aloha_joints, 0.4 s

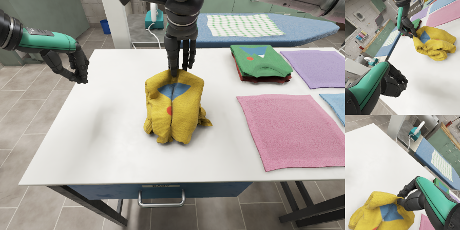R joints 107 25 -88 95 76 -88 69, 518 -5 1022, -22 -1 -98, 98 0 -22, 0, tips 16 39 125, 23 52 126, 9 52 127, -12 47 121, -27 49 110. L joints 60 74 -38 117 93 -66 -9, 479 232 1024, 7 -5 -100, -69 72 -8, 0, tips 14 -43 123, 22 -52 126, 4 -50 125, -13 -51 121, -28 -53 109. Torso joints 235. Base. Head 0 42. Camera 141 0 1282, 65 0 -76, 0 -100 0
[1.045, 1.292, -0.664, 2.040, 1.628, -1.158, -0.149, 0.00, 0.014, -0.043, 0.123, 0.022, -0.052, 0.126, 0.004, -0.050, 0.125, -0.013, -0.051, 0.121, -0.028, -0.053, 0.109, 1.871, 0.432, -1.530, 1.652, 1.330, -1.528, 1.212, 0.00, 0.016, 0.039, 0.125, 0.023, 0.052, 0.126, 0.009, 0.052, 0.127, -0.012, 0.047, 0.121, -0.027, 0.049, 0.110, 0.235, 0.000, 0.000, 0.000, -0.002, 0.734]

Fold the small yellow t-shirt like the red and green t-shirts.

[1.044, 1.292, -0.663, 2.040, 1.629, -1.158, -0.149, 0.00, 0.015, -0.045, 0.122, 0.022, -0.050, 0.125, 0.004, -0.049, 0.125, -0.013, -0.051, 0.121, -0.028, -0.053, 0.109, 1.789, 0.374, -1.563, 1.484, 1.277, -1.438, 1.126, 0.00, 0.021, 0.080, 0.103, 0.018, 0.029, 0.115, 0.005, 0.039, 0.120, -0.013, 0.047, 0.122, -0.028, 0.049, 0.110, 0.235, 0.000, 0.000, 0.000, -0.003, 0.734]
